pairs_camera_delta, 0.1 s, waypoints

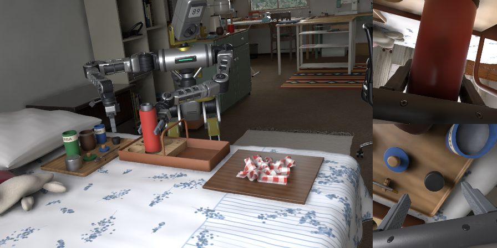R -365 15 1874, 11 95 30, -23 -27 93, 90. L -164 30 1608, -37 68 -64, 89 4 -46, 70. Base. Camera 641, -11 -95 -30

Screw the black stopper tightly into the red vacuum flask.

R: position x=+4 y=+29 z=+8 rotation rx=+0.0 ry=+0.4 rz=+0.3 grip=-20 | L: position x=+0 y=+0 z=+0 rotation rx=+0.5 ry=-0.1 rz=-0.1 grip=-10 | base forward=+0 left=+0 turn_left=+0.0
